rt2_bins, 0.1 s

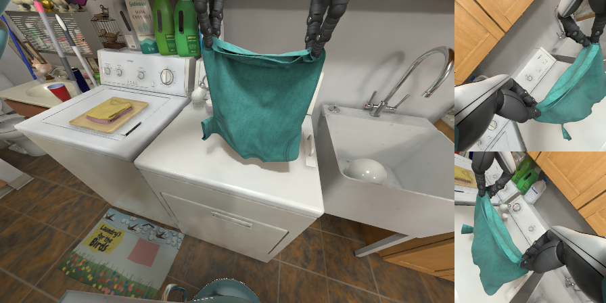R 484 -122 1295, 1 0 -100, 99 17 1, 0, tips 16 38 125, 21 51 126, 8 52 126. L 526 71 1296, 1 0 -100, -91 41 0, 0, tips 17 -37 125, 22 -52 126, 6 -43 123. Base. Camera 151 6 1357, 69 6 -72, 8 -100 0

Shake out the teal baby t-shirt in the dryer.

0 122 122 125 128 128 128 255 128 128 128 128 128 128 128 128 128 122 122 125 128 128 128 255 128 128 128 128 128 128 128 128 128 128 128 128
